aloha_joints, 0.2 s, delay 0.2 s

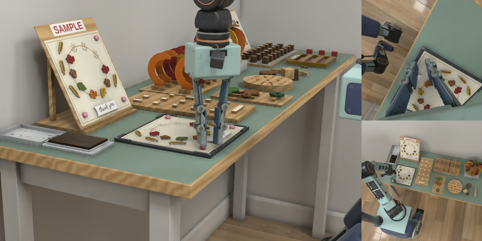R joints -53 31 -29 130 36 26 40, 347 168 36, 0 0 -100, 70 71 0, 22. Torso joints 334. Base. Camera -104 1221 401, 42 -86 -28, -90 -45 2
[-0.927, 0.549, -0.498, 2.277, 0.627, 0.449, 0.696, 0.16, 0.334, 0.000, 0.000, 0.000]

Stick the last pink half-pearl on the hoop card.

[-0.945, 0.532, -0.519, 2.278, 0.607, 0.466, 0.714, 0.16, 0.334, 0.000, 0.000, 0.000]
